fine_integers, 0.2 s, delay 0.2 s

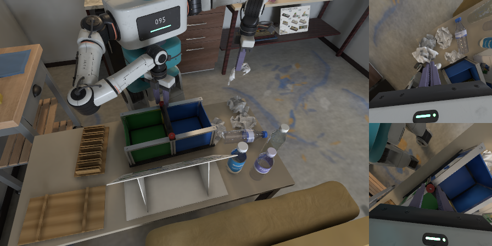R 291 -106 921, 0 0 -100, 92 39 0, 37. L 398 251 1038, 0 -1 -100, 76 -65 0, 2. Base. Camera 892 -409 1616, -50 36 -79, 58 82 1
29115,-10568,92106,-17295,-26201,47,3657,39796,25127,103777,28470,13116,-82,226,0,0,0

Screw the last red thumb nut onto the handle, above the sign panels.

29088,-10580,92198,-16828,-26483,106,3791,39762,25123,103776,28475,13118,-86,0,12,1,4
